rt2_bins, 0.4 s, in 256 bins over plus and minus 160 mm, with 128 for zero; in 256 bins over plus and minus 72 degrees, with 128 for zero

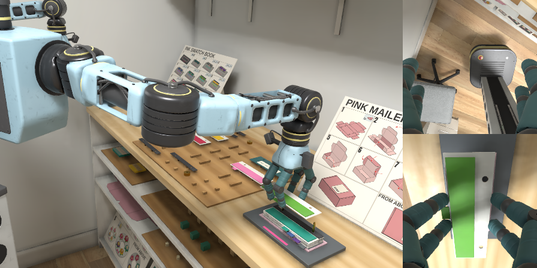R 260 -652 99, 0 1 -100, 87 -49 0, 45, tips 19 -31 131, 19 30 131, -19 30 131, -19 -30 131. L 415 222 237, 0 0 -100, 0 -100 0, 112, tips 19 66 131, 19 -66 131, -19 -66 131, -19 66 131. Base. Camera -509 -827 538, 83 43 -36, 48 -88 4

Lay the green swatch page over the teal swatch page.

0 126 127 114 128 128 128 187 128 128 128 128 128 128 128 128 128 128 128 128 128 128 128 128 128 128 0 128 128 128 128 128 128 128 128 128 128 128 128 128 128 128
